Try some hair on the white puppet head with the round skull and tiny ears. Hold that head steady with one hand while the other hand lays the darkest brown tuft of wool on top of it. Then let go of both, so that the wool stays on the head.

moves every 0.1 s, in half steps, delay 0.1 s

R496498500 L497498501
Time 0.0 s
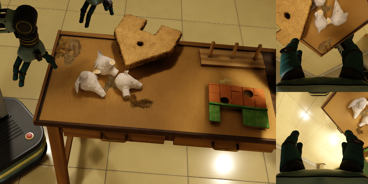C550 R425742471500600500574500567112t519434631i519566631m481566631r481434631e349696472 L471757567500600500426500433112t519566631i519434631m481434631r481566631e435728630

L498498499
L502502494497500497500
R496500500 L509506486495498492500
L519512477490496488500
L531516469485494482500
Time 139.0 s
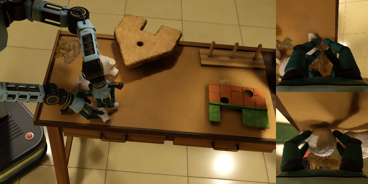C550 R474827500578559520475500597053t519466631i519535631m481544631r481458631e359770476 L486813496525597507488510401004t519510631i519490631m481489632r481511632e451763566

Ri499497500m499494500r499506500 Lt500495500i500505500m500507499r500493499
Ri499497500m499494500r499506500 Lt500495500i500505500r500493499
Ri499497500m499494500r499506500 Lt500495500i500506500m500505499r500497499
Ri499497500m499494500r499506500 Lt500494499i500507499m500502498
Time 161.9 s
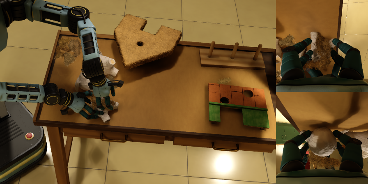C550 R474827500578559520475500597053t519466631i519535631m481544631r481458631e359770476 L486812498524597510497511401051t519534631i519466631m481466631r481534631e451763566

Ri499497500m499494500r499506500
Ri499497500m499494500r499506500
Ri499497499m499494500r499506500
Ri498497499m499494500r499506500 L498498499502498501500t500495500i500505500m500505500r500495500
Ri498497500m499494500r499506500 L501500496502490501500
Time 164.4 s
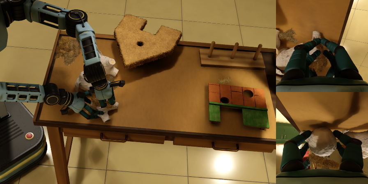C550 R474827500578559520475500597053t519466631i519535631m481544631r481458631e359770476 L487813498523596517512515402000t519503632i519490632m481489632r481509632e449763561

Ri499497500m499494500r499506500 Li500509499m500508499r500492499
Ri499497500m499494500r499506500 Li500509498m500509498r500494498
Ri499497500m499494500r499506500 Lt500490495i500514493m500513494r500487493
Ri499497500m499494500r499506500 Lt500481489i500527483m500527484r500473484
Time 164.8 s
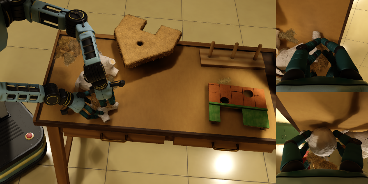C550 R474827500578559520475500597053t519466631i519535631m481544631r481458631e359770476 L487813498523596517512515402000t519504633i519492634m481491633r481508633e449763561

Ri499497500m499494500r499506500 Lt500473482i500538471m500538472r500462472
Ri499497500m499494500r499506500 Lt500471480i500541468m500540469r500459468
Ri499497499m499494500r499506500 Lt500472480m500540468r500460468
Ri499497499m499494500r499506500 Li500540468
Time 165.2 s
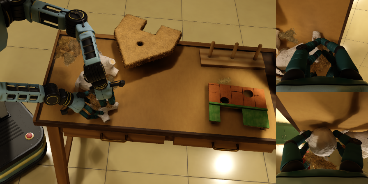C550 R474827500578559520475500597053t519466631i519535631m481544631r481458631e359770476 L487812498523596517512515402000t519502632i519493633m481492632r481507632e449763561

Ri499497500m499494500r499506500 Lm500540469
Ri499497500m499494500r499506500 Lt500473481
hold
hold
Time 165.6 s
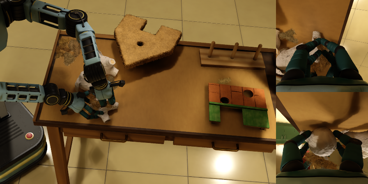C550 R474827500578559520475500597053t519466631i519535631m481544631r481458631e359770476 L487812498523596517512515402000t519502631i519493633m481492632r481507632e449763561

hold
hold
hold
hold
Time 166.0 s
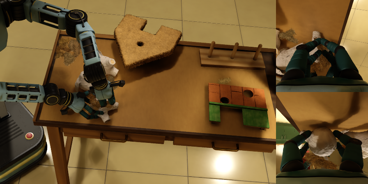C550 R474827500578559520475500597053t519466631i519535631m481544631r481458631e359770476 L487812498523596517512515402000t519502631i519493633m481492632r481507632e449763561

hold
hold
hold
hold
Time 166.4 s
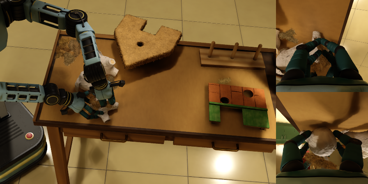C550 R474827500578559520475500597053t519466631i519535631m481544631r481458631e359770476 L487812498523596517512515402000t519502631i519493633m481492632r481507632e449763561

hold
hold
hold
hold
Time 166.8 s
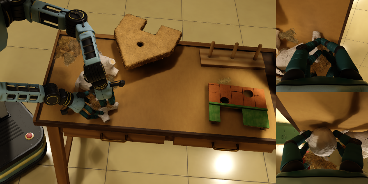C550 R474827500578559520475500597053t519466631i519535631m481544631r481458631e359770476 L487812498523596517512515402000t519502631i519493633m481492632r481507632e449763561

hold
hold
hold
hold
hold
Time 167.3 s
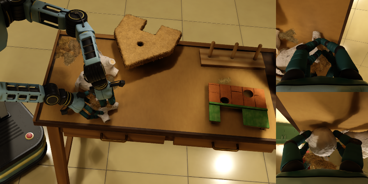C550 R474827500578559520475500597053t519466631i519535631m481544631r481458631e359770476 L487812498523596517512515402000t519502631i519493633m481493632r481507632e449763561

hold
hold
hold
hold
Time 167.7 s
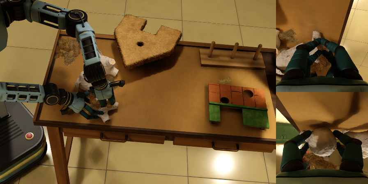C550 R474827500578559520475500597053t519466631i519535631m481544631r481458631e359770476 L487812498523596517512515402000t519502631i519493633m481493632r481507632e449763561

hold
hold
hold
hold
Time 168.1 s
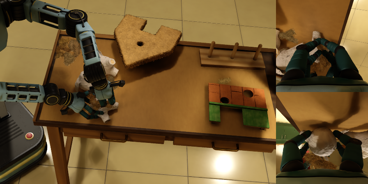C550 R474827500578559520475500597053t519466631i519535631m481544631r481458631e359770476 L487812498523596517512515402000t519502631i519493633m481493632r481507632e449763561

L498500499500502500500
L494498498496508500500
L491494496494518500500
L484492496489528500500
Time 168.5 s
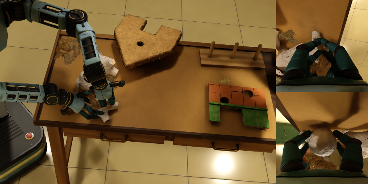C550 R474827500578559520475500597053t519466631i519535631m481544631r481458631e359770476 L486812498523596515509514401000t519502631i519493633m481493632r481507632e449763561

L481490495489538500500
L479492494489542500500
L479494494491546501500
L481496495490546503500
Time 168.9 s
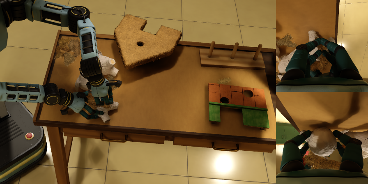C550 R474827500578559520475500597053t519466631i519535631m481544631r481458631e359770476 L484811496525597504488507401000t519502631i519493633m481492632r481507632e451763568

L482498496490546505500
L486500497490546505500
L490500498492548504500
L493500495497548503500
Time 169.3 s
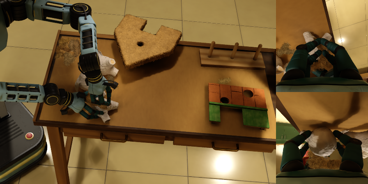C550 R474827500578559520475500597053t519466631i519535631m481544631r481458631e359770476 L481811495523597492461501408000t519502631i519493633m481492632r481507632e452764574

L496500494499544502500
L497500497500530500500
hold
hold
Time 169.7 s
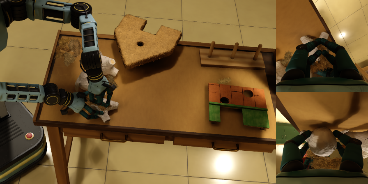C550 R474827500578559520475500597053t519466631i519535631m481544631r481458631e359770476 L481811494519597486440500420000t519502631i519493633m481492632r481506632e453765577

L497498501500502500500
hold
hold
L498500499
hold
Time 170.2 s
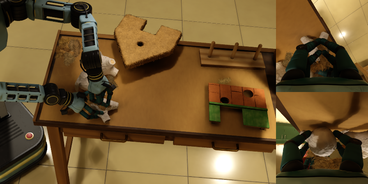C550 R474827500578559520475500597053t519466631i519535631m481544631r481458631e359770476 L481811495519597485439500421000t519502631i519493633m481492632r481506632e453765577

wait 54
L496500499497516501500
L494500498497532503500
L495500496494544504500
L497500497493546506500
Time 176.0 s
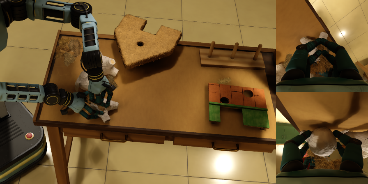C550 R474827500578559520475500597053t519466631i519535631m481544631r481458631e359770476 L481811494517597483434499425000t519502631i519493633m481493632r481506632e453765578

L499500497496532505500
hold
hold
L497500501500502500500
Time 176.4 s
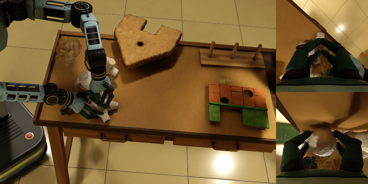C550 R474827500578559520475500597053t519466631i519535631m481544631r481458631e359770476 L480811494510597478420495441000t519502631i519493633m481493632r481506632e453766579

hold
hold
hold
hold
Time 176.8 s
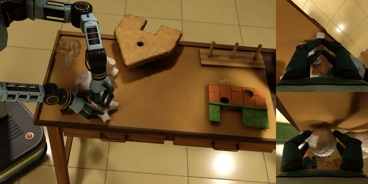C550 R474827500578559520475500597053t519466631i519535631m481544631r481458631e359770476 L480811494510597478419495441000t519502631i519493633m481493632r481506632e453766579

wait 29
Lt500475483i500539470m500538471r500462471
Lt500490492i500523484m500522485r500478485
Lt500515499i500494497m500494497r500507497
Lt500523500i500476499m500477499r500524499
Lt500526500i500474500m500474499r500527499
Lt500519501i500479501m500478500r500527500
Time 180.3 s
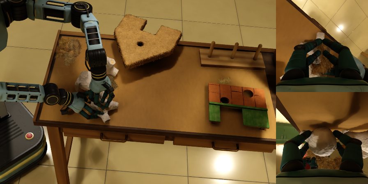C550 R474827500578559520475500597053t519466631i519535631m481544631r481458631e359770476 L480812494510597478419495441008t519513631i519489630m481487630r481513630e453766579

Lm500490500r500511500
Lm500498500r500502500
Lt500501500
hold
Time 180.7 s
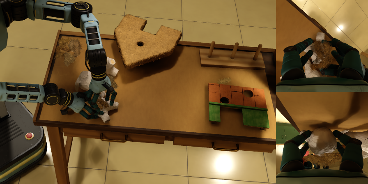C550 R474827500578559520475500597053t519466631i519535631m481544631r481458631e359770476 L480812494510597478419495441047t519532631i519469631m481467631r481534631e453766579

Lr500498500
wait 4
L499498502
L501498503
L503498503
L501498503
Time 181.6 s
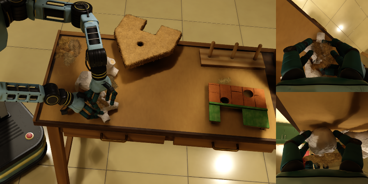C550 R474827500578559520475500597053t519466631i519535631m481544631r481458631e359770476 L481812494510597478419495441048t519532631i519468631m481468631r481532631e453766579

hold
hold
L499488504501498498500t500497500i500503500m500502500r500498500
L500478504501494496500t500495500i500505500m500505500r500495500
L498470506503482493500t500495500i500505500
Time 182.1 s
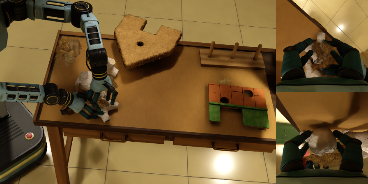C550 R474827500578559520475500597053t519466631i519535631m481544631r481458631e359770476 L481811494510597478419495441047t519532631i519469631m481468631r481532631e453766579

L496468505504472491500t500494500i500505500m500505500r500495500
L492474505504464489500t500494500i500505500m500505500r500495500
L490480505502460488500t500494500i500505500m500505500r500495500
L487488506504458491500t500494500i500505500m500505500r500495500
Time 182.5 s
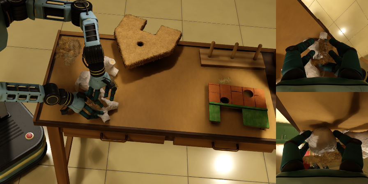C550 R474827500578559520475500597053t519466631i519535631m481544631r481458631e359770476 L481806495518597481428500431034t519525631i519474631m481473631r481527631e453764579

L485494505503456493500t500494500i500505500m500505500r500495500
L485500507505456493500t500494500i500505500m500505500r500495500
L485502507505458493500t500494500i500505500m500505500r500495500
L485504507504460495500t500494500i500505500m500505500r500495500
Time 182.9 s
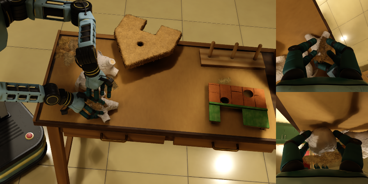C550 R474827500578559520475500597053t519466631i519535631m481544631r481458631e359770476 L479805497527596489448504414021t519517631i519480631m481479631r481521631e453763578

L487504506503462497500t500494500i500505500m500505500r500495500
L490504505503466499500t500494500i500505500m500505500r500495500
L493504502503474499500t500494500i500505500m500505500r500495500
L495504502502484501500t500494500i500505500m500505500r500495500
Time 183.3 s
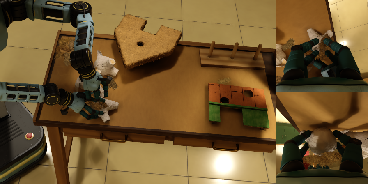C550 R474827500578559520475500597053t519466631i519535631m481544631r481458631e359770476 L478806498530595498470507405008t519510631i519486631m481484631r481515631e452763575

L497504501i500505500m500505500r500495500
Li500505500m500505500r500495500
L498502499i500505500m500505500r500495500
Li500506499m500505500r500495500
